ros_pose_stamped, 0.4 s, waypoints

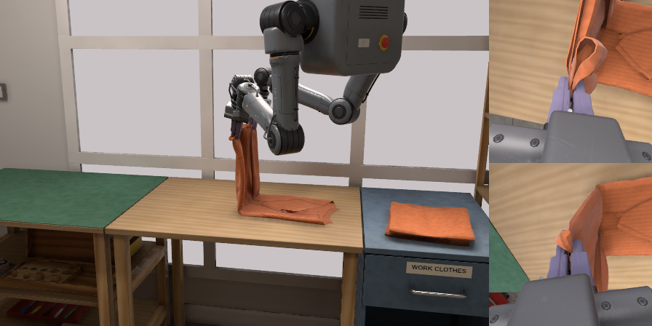R 532 -50 1111, 20 13 -97, -82 -51 -24, 8. L 427 119 1110, 36 -12 -93, -79 -57 -23, 7. Base. Camera -1098 1295 1478, 76 -61 -24, -62 -78 0
right_pose: {position: {x: 0.5320, y: -0.0501, z: 1.1113}, orientation: {x: -0.867, y: 0.483, z: -0.058, w: 0.106}}
right_gripper: {position: 0.0077}
left_pose: {position: {x: 0.4271, y: 0.1189, z: 1.1103}, orientation: {x: -0.866, y: 0.462, z: -0.188, w: 0.033}}
left_gripper: {position: 0.0075}
base: {forward: 0.0000, left: 0.0000, turn_left: 0.000}

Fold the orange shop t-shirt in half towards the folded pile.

right_pose: {position: {x: 0.5391, y: -0.0372, z: 1.1114}, orientation: {x: -0.867, y: 0.483, z: -0.059, w: 0.107}}
right_gripper: {position: 0.0061}
left_pose: {position: {x: 0.4340, y: 0.1316, z: 1.1108}, orientation: {x: -0.868, y: 0.459, z: -0.188, w: 0.038}}
left_gripper: {position: 0.0063}
base: {forward: -0.0077, left: -0.0127, turn_left: 0.000}
